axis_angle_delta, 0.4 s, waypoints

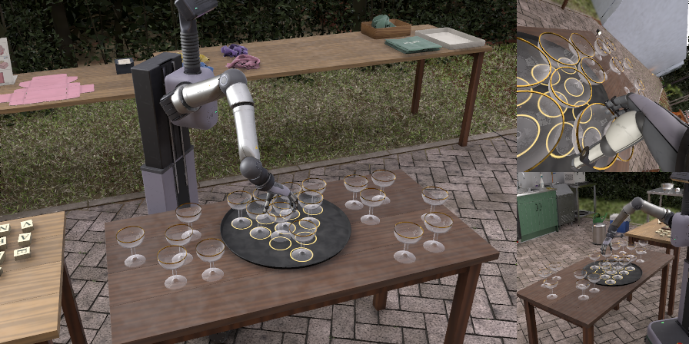R 519 -294 142, 0 0 -100, 79 61 0, 81, tips 13 -13 102, 18 80 106, 3 82 106, -10 80 102. Base. Camera 1033 -1608 1055, -36 80 -48, 92 40 -3

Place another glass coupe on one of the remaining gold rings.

position: 0.1 0.1 -2.5; rotation: -0.71 0.70 0.00 1.1; gripper: 6.6; thumb: -0.2 2.6 0.4; index: -0.1 -1.2 0.1; middle: 0.0 -0.8 0.0; ring: 0.1 -0.8 0.1
base: 0.0 0.0 0.0
